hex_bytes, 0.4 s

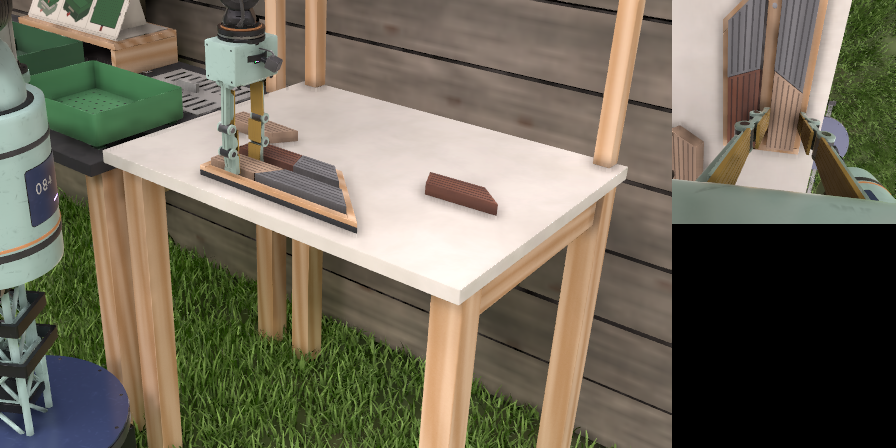R -168 676 1649, 0 100 0, -63 0 -78, 54. Base. Camera 726, 1 45 89, 100 -2 0

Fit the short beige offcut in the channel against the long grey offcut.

7FE8048068008008009FA800800800
